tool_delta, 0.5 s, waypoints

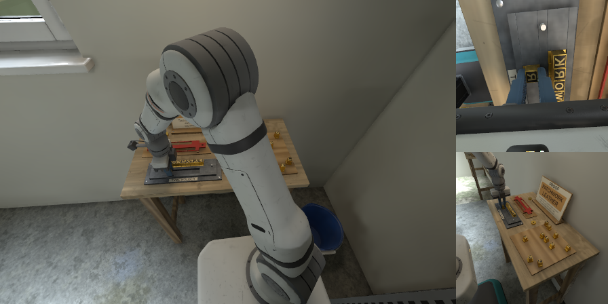R -227 587 406, 0 100 1, -7 -1 100, 15. Camera 1419, 0 76 65, 100 0 0

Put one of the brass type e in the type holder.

R501500491500500500515
